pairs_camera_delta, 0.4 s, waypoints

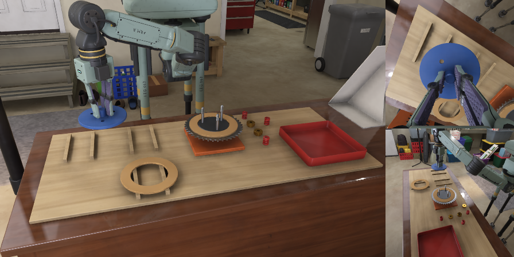R -252 -53 869, 0 86 50, 72 -35 60, 20. Base. Camera 520, 1 -87 -50

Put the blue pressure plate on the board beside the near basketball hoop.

position x=-73 y=+54 z=+21 rotation rx=-0.3 ry=-0.1 rz=+0.3 grip=-11 | base forward=+0 left=+0 turn_left=+0.0
